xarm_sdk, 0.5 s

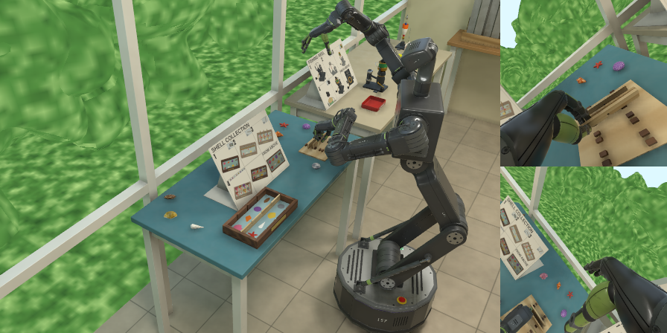R 484 -214 510, 0 0 -100, 100 0 0, 96, tips 15 -12 123, 21 106 124, 4 106 125, -13 107 122, -28 104 102. L 422 -178 71, 13 -5 -99, -93 33 -14, 1, tips 15 -38 124, 23 -55 125, 6 -54 126, -10 -40 59, -21 -40 54. Base. Camera 256 1972 1398, 20 -79 -57, -97 -24 0
right.set_servo_cartesian([483.6, -214.2, 510.3, -179.9, -0.1, 90.0])
right.set_gripper_position(850)
right.move_thumb(15.0, -12.0, 123.1)
right.move_index(21.1, 105.6, 124.2)
right.move_middle(4.0, 106.3, 125.3)
right.move_ring(-12.5, 106.7, 121.6)
right.move_little(-28.1, 104.4, 102.2)
left.set_servo_cartesian([422.2, -178.3, 71.4, -172.0, -0.4, -109.6])
left.set_gripper_position(11)
left.move_thumb(15.0, -38.3, 124.4)
left.move_index(23.4, -54.7, 125.4)
left.move_middle(6.4, -54.4, 125.5)
left.move_ring(-9.7, -39.6, 59.3)
left.move_little(-21.3, -39.5, 53.9)
base.move(0.0, 0.0, 0.0)

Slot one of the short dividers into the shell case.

right.set_servo_cartesian([483.7, -213.8, 510.3, -179.9, 0.0, 90.0])
left.set_servo_cartesian([445.8, -76.2, 100.0, -174.3, -0.3, -96.0])
left.set_gripper_position(0)
left.move_thumb(15.7, -46.0, 122.3)
left.move_index(22.7, -51.0, 124.2)
left.move_middle(6.0, -50.2, 123.7)
left.move_ring(-9.7, -41.3, 57.7)
left.move_little(-21.2, -40.5, 52.8)
